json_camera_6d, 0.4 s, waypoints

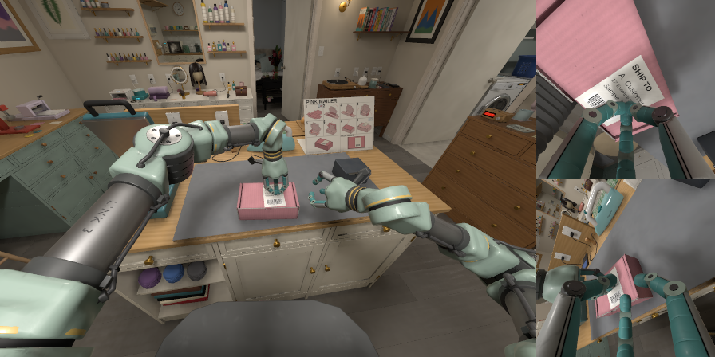R 158 35 571, -33 -8 94, 21 97 16, 29, tips 0 -23 147, 19 11 147, -19 11 146. L 32 45 661, 10 77 63, -2 -63 78, 0, tips 0 5 145, 4 -4 146, -6 -2 146. Base. Head -1 39. Camera 1408, 0 -77 -63
{"right": {"position": [0.158, 0.035, 0.571], "rotation": [0.920, -0.245, 0.304, 0.206, 0.966, 0.156], "gripper": 0.029, "thumb": [0.000, -0.023, 0.147], "index": [0.019, 0.011, 0.147], "middle": [-0.019, 0.011, 0.146]}, "left": {"position": [0.032, 0.045, 0.661], "rotation": [-0.994, 0.094, 0.048, -0.022, -0.629, 0.777], "gripper": 0.000, "thumb": [0.000, 0.005, 0.145], "index": [0.004, -0.004, 0.146], "middle": [-0.006, -0.002, 0.146]}, "base": [0.000, 0.000, 0.000], "head": [-0.018, 0.680]}

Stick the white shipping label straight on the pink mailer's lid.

{"right": {"position": [0.158, 0.036, 0.568], "rotation": [0.920, -0.246, 0.304, 0.206, 0.966, 0.159], "gripper": 0.029, "thumb": [0.000, -0.023, 0.147], "index": [0.019, 0.012, 0.146], "middle": [-0.019, 0.011, 0.146]}, "left": {"position": [-0.008, 0.023, 0.612], "rotation": [-0.994, 0.095, 0.048, -0.023, -0.632, 0.775], "gripper": 0.011, "thumb": [0.000, -0.002, 0.141], "index": [-0.006, 0.003, 0.138], "middle": [0.006, 0.004, 0.137]}, "base": [0.000, 0.000, 0.000], "head": [-0.019, 0.680]}
